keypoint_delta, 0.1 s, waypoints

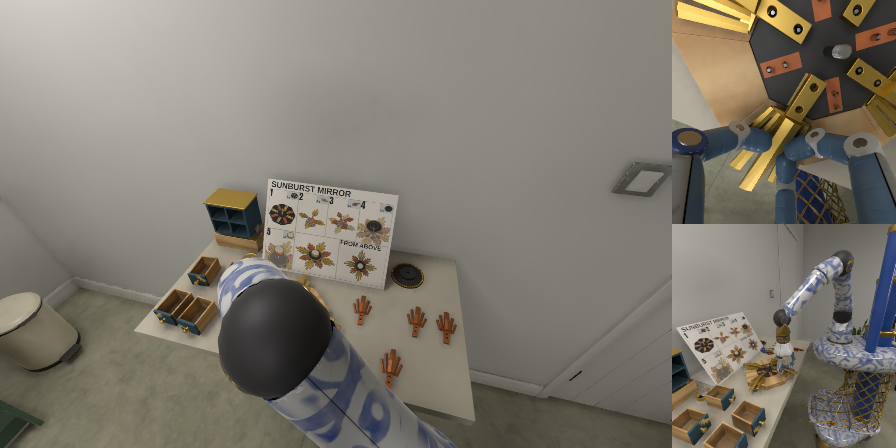R -150 680 363, 4 100 0, 97 -3 -26, 9, tips 0 -20 132, 7 6 131, -6 6 131. Base. Camera 717, 0 63 78, 100 0 0

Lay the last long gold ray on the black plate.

R502508500504499496488500501t500513491i498491496m502488493 B500500500
